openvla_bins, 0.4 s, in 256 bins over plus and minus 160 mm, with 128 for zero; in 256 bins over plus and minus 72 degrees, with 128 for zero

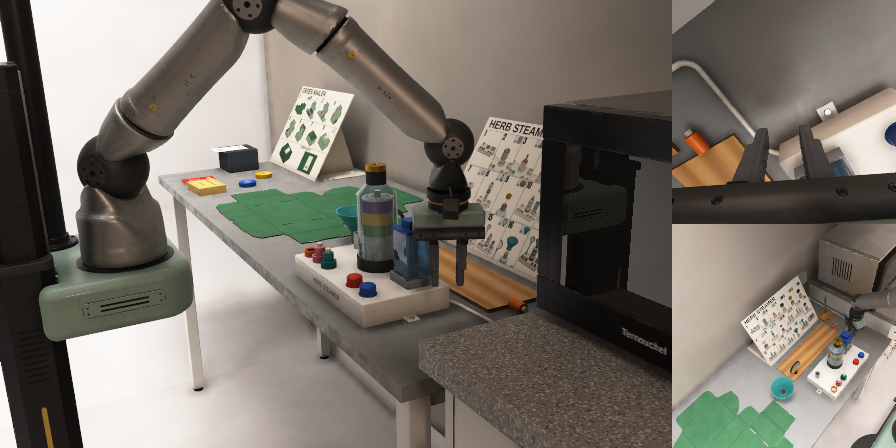R 183 88 1155, 4 95 31, -100 3 3, 30. Base. Camera 491, -4 -96 -28

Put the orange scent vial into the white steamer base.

198 135 142 127 96 118 68 128 128 128
